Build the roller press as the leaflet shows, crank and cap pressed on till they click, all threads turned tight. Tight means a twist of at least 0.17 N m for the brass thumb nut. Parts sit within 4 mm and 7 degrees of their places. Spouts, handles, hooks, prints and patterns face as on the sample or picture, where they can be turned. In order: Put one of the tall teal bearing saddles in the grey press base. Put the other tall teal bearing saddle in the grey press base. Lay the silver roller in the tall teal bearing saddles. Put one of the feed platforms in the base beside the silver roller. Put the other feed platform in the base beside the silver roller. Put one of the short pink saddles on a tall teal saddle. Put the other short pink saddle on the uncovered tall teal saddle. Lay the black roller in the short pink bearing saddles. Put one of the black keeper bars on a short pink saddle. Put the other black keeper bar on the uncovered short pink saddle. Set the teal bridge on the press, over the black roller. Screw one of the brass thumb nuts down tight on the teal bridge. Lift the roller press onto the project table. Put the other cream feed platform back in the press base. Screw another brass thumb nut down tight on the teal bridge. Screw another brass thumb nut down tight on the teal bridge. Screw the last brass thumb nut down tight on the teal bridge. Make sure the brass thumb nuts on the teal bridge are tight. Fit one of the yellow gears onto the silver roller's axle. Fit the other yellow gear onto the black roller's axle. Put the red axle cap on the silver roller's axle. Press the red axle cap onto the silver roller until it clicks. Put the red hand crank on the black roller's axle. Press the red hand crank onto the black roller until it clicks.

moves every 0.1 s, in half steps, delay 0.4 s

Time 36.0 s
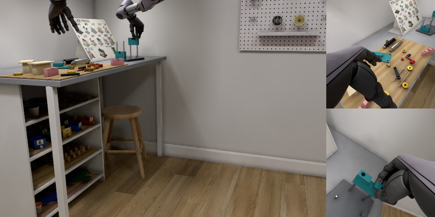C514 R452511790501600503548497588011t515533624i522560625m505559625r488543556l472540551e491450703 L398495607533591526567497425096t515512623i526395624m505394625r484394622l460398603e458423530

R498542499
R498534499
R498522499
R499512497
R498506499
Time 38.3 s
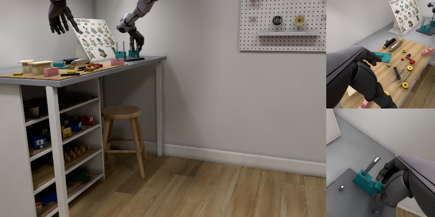C514 R452531790500600503548497588033t515523625i523571625m505572625r488542560l472539555e482450704 L398495607533591526567497425096t515512623i526395624m505394625r484394622l460398603e458423530

hold
R500494500t500498500i500502500m500502500
R500462500t500495500i500505500m500505500
R502428501
R502410501
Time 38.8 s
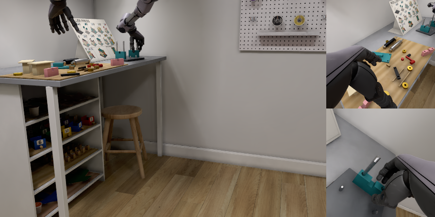C514 R452530790500600503548497588034t515522625i523571625m505572625r489540566l473538559e482450704 L398495607533591526567497425096t515512623i526395624m505394625r484394622l460398603e458423530

R500414500
R498432499
R500454500
R501478498
hold
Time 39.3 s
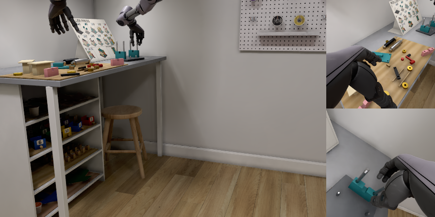C514 R452517790500600503548497588043t515518625i523576625m505576625r489540566l473538559e489450703 L398495607533591526567497425096t515512623i526395624m505394625r484394622l460398603e458423530

R500500500
hold
B500502501
B499509511
B497521527
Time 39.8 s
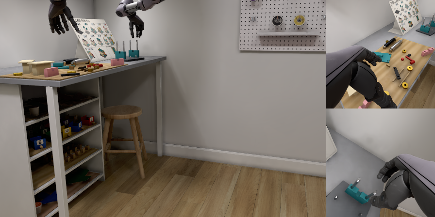C514 R452507789500600503548497588044t515517625i523576625m505577625r489540566l473538559e493450703 L398495607533591526567497425096t515512623i526395624m505394625r484394622l460398603e458423530

B494535545
B492544556
B491549561
B491546559
B493537548
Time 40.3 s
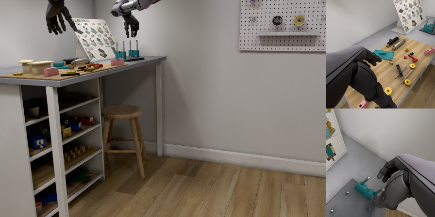C514 R441506784500600503544497590044t515517625i523576625m505577625r489540566l473538559e488450701 L397495599532591528570497429096t515512623i526395624m505394625r484394622l460398603e460423526

B496525532
B499509512
hold
hold
hold
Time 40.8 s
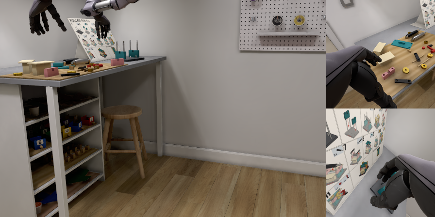C514 R400507754500600503525497597044t515517625i523576625m505577625r489540566l473538559e462450683 L394495564525591533583497445096t515512623i526395624m505394625r484394622l460398603e471423506

hold
hold
R495502479500486500500
R488506456500470500500
R483518431498454499500
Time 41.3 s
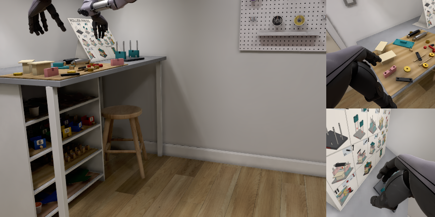C514 R398507754500600503524497597044t515517625i523576625m505577625r489540566l473538559e460450681 L394495563525591534584497445096t515512623i526395624m505394625r484394622l460398603e472423505

R477528415498442499500
R475534405498434499500
R475534405500434500500
R474534407500434500500
R473534406498434499500
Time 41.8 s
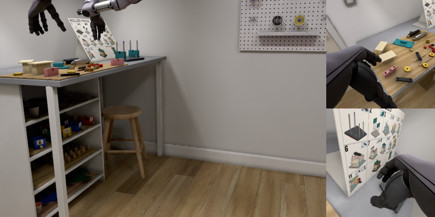C514 R395509743500600502498498600044t515517625i523576625m505577625r489540566l473538559e464451675 L394495563525591534584497445096t515512623i526395624m505394625r484394622l460398603e472423505

R474534404497432501500
R474534407497434501500
R478532413498440499500
R477528424498446499500
R480524437497454501500
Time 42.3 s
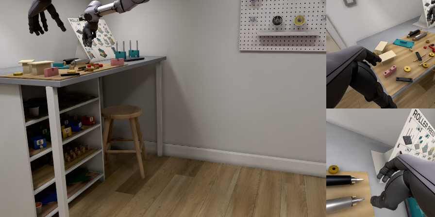C514 R389518718500600502441499581044t515517625i523576625m505577625r489540566l473538559e472454659 L394495563525591534584497445096t515512623i526395624m505394625r484394622l460398603e472423505

R485520453497466501500
R493516470498478499500
R496514485
R498508495
hold
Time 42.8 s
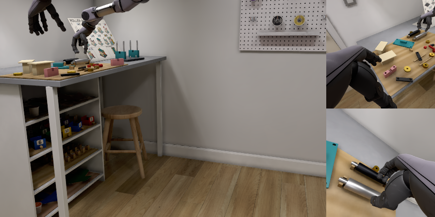C514 R383526697500600501410499543044t515517625i523576625m505577625r489540566l473538559e472454649 L394495563525591534584497445096t515512623i526395624m505394625r484394622l460398603e472423505

hold
R500500500500498500500
hold
hold
hold
